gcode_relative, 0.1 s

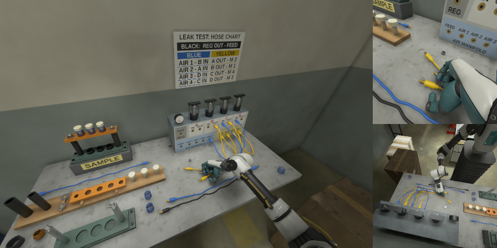R 448 -305 858, -8 46 -88, 99 16 0, 18, tips 17 24 107, 17 70 108, 6 44 74, -10 40 66, -21 39 59. Base. Head -22 33. Camera 82 -39 1500, 77 -31 -56, -38 -93 0

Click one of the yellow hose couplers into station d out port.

G91 G1 X-1.2 Y0.9 Z-3.5
